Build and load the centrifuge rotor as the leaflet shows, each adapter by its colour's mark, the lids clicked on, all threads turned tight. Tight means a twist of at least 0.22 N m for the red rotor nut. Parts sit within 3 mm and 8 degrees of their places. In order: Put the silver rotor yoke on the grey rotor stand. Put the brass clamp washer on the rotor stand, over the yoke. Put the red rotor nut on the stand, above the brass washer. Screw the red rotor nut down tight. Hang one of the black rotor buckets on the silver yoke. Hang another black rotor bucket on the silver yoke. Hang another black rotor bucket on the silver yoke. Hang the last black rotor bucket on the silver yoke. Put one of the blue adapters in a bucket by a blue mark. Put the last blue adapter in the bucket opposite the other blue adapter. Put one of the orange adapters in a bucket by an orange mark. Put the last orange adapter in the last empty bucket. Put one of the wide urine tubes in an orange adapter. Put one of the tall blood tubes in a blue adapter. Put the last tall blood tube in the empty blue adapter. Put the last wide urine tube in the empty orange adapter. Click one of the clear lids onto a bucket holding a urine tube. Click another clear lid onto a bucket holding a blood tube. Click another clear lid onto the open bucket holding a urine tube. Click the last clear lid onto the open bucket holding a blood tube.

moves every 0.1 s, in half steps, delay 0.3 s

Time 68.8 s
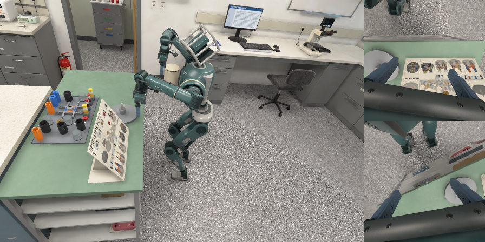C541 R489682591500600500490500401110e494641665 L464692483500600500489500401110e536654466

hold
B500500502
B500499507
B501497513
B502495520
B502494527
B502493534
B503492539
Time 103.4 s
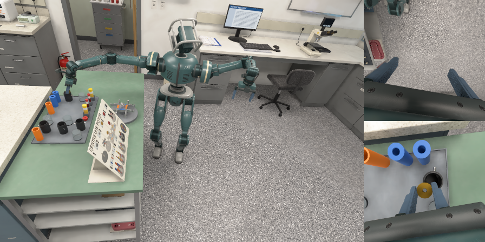C541 R317736567467594490471500596032e385688628 L630692539500600500600500490110e646654611

R589484479501466497500
R590484476500466500500
R591486478499464498500
R589490479501464497500
R589492479502464499500
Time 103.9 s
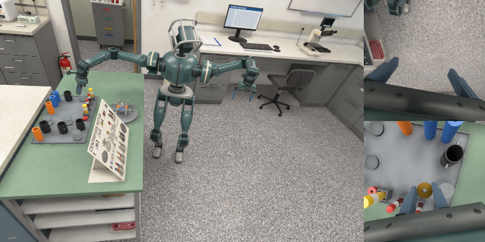C541 R340732562472594480443500582032e386683641 L630692539500600500600500490110e646654611

R589494479500464500500e502506511
R591494478499464498500e501506506
R588494477499466498500
R587496480502466499500
R590496480502466499500
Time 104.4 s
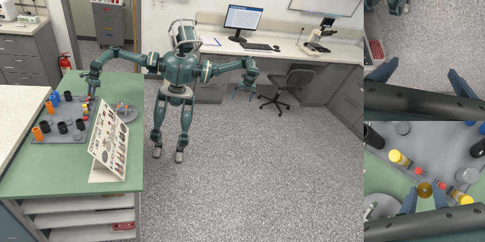C541 R365729556480594472419500558032e387681646 L630692539500600500600500490110e646654611

R590494480499466498500
R589494479499464498500
R589494479499464498500
R589494479500466500500
R590496480500466500500
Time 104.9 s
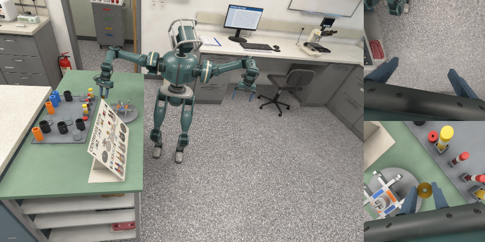C541 R389728551490594467404500529032e387682644 L630692539500600500600500490110e646654611

R587496482500466500500
R579496485499470498500
R562502487499476498500
R541508490500484500500
R520506495500492500500
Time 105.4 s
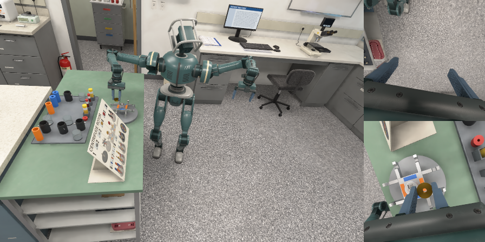C541 R415727546502594466400500494032e385685633 L630692539500600500600500490110e646654611

hold
hold
hold
hold
hold
hold
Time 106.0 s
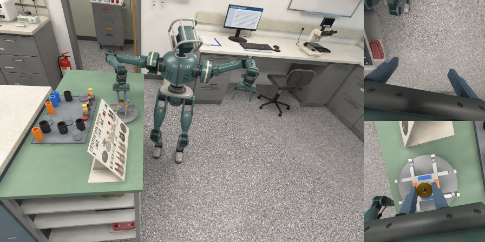C541 R421728544505594466401500486032e385686630 L630692539500600500600500490110e646654611

R499500498
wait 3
R500502504
R502504508
R501508506
R499512503
R500520500
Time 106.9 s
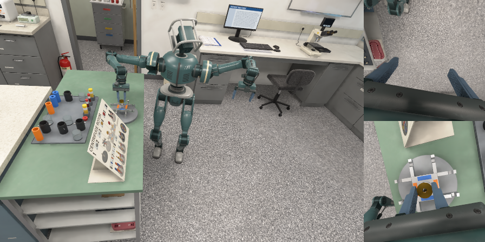C541 R421728544505594466401500486032e385686630 L630692539500600500600500490110e646654611

R500524500
R501522502
R499516503
R500508500
hold
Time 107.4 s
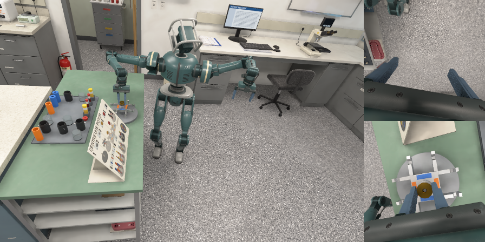C541 R421732545505594466401500486032e385686631 L630692539500600500600500490110e646654611

hold
R500500500502500499512
hold
hold
hold
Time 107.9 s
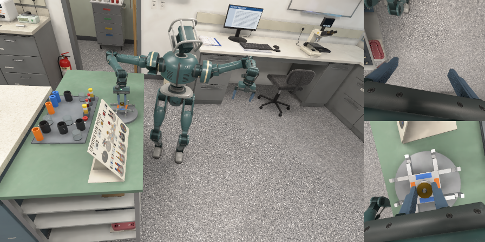C541 R421735545505594466401500487032e385686632 L630692539500600500600500490110e646654611

R500498500
R494480497
R482462492503498501500
R457470481508498502500
R432490470513496502504
